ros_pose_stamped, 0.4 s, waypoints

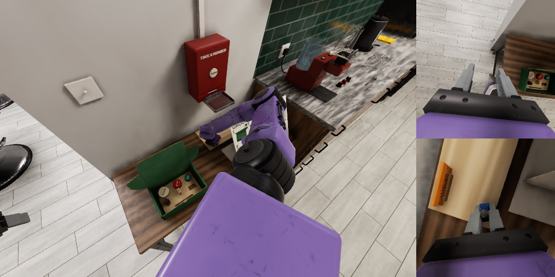R 356 -582 47, 3 -42 -91, -100 -6 0, 19. L 577 148 365, 38 -19 -91, -43 -90 1, 50. Base. Head -59 53. Camera 88 -64 839, 31 -52 -80, -86 -51 0
right_pose: {position: {x: 0.3560, y: -0.5818, z: 0.0474}, orientation: {x: 0.710, y: -0.670, z: 0.157, w: 0.148}}
right_gripper: {position: 0.0194}
left_pose: {position: {x: 0.5775, y: 0.1477, z: 0.3651}, orientation: {x: 0.953, y: -0.215, z: 0.210, w: 0.050}}
left_gripper: {position: 0.0502}
base: {forward: 0.0000, left: 0.0000, turn_left: 0.000}
head: {pan: -1.030, tilt: 0.920}

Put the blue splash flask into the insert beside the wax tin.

right_pose: {position: {x: 0.3556, y: -0.5745, z: 0.0861}, orientation: {x: 0.710, y: -0.670, z: 0.157, w: 0.148}}
right_gripper: {position: 0.0000}
left_pose: {position: {x: 0.5775, y: 0.1475, z: 0.3650}, orientation: {x: 0.953, y: -0.215, z: 0.210, w: 0.050}}
